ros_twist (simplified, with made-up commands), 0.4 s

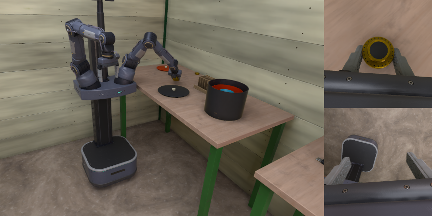R 521 -139 246, -1 0 -100, 34 -94 0, 105. L 196 589 49, -46 51 -73, 75 67 0, 53. Base. Camera 1740 -544 681, -75 49 -44, 52 85 6

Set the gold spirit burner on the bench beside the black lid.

right_twist: {linear: {x: 0.000, y: 0.000, z: 0.000}, angular: {x: 0.00, y: 0.00, z: 0.00}}
right_gripper: {position: 0.105}
left_twist: {linear: {x: 0.000, y: 0.000, z: -0.024}, angular: {x: 0.00, y: 0.00, z: 0.00}}
left_gripper: {position: 0.044}
cmd_vel: {linear: {x: 0.000, y: 0.000}, angular: {z: 0.000}}
